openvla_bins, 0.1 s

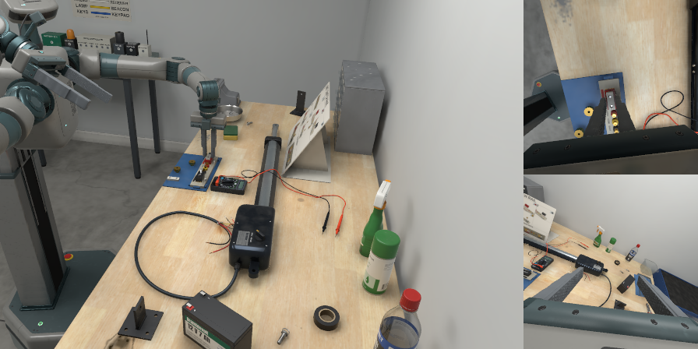R -387 -174 951, 82 54 16, 1 26 -96, 128. L -208 -82 1614, -6 86 51, 99 11 -8, 22. Base. Camera 1721, 6 -86 -51

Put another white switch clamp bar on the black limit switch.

128 128 128 128 128 128 255 120 130 119 127 128 128 65 128 128 128
